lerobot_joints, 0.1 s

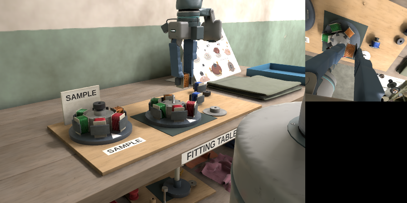R joints 23 35 105 0 40 154, 521 -212 134, -1 0 -100, 5 -100 0, 30. Torso joints 250. Camera -17 343 292, 75 -59 -31, -62 -78 -1
{"j1.pos": 23.3, "j2.pos": 34.9, "j3.pos": 105.4, "j4.pos": 0.0, "j5.pos": 40.1, "j6.pos": 154.0, "grip.pos": 34, "t1.pos": 250.3}

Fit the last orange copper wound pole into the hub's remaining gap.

{"j1.pos": 24.4, "j2.pos": 36.9, "j3.pos": 106.4, "j4.pos": 0.0, "j5.pos": 37.2, "j6.pos": 153.9, "grip.pos": 23, "t1.pos": 250.3}
